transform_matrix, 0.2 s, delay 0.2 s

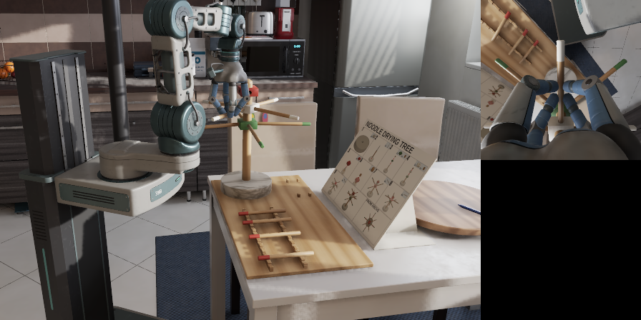R 250 285 1068, 0 -1 -100, -55 84 -1, 17, tips 0 -18 156, 18 0 156, 0 18 157, -18 0 156. Base. Camera 816 -1087 1439, -34 88 -34, 93 36 1
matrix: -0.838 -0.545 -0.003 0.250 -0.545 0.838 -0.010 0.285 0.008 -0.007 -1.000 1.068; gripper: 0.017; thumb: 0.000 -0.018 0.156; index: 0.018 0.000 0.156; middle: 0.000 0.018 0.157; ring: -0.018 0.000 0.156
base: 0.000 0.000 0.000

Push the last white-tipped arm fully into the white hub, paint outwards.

matrix: -0.838 -0.545 -0.002 0.252 -0.545 0.838 -0.008 0.295 0.006 -0.006 -1.000 1.068; gripper: 0.002; thumb: 0.000 -0.010 0.153; index: 0.005 0.000 0.150; middle: 0.000 0.004 0.150; ring: -0.005 0.000 0.149
